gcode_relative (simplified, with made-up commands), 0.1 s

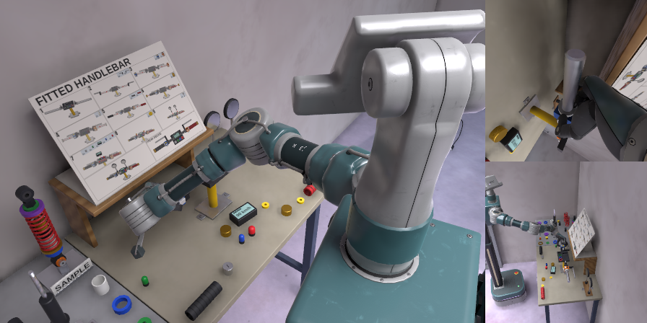R 619 -308 145, -24 -82 -52, 97 -17 -17, 21, tips 17 22 107, 17 72 108, 6 44 68, -10 42 60, -22 41 55. Base. Camera 45 302 924, 38 -68 -62, -89 -46 -3

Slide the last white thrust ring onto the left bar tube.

G91 G1 X0.0 Y0.0 Z0.0 A0.0 B0.0 C0.0 S24.8
M100 (thumb) -0.6 -1.5 0.1
M100 (index) -0.1 1.4 0.2
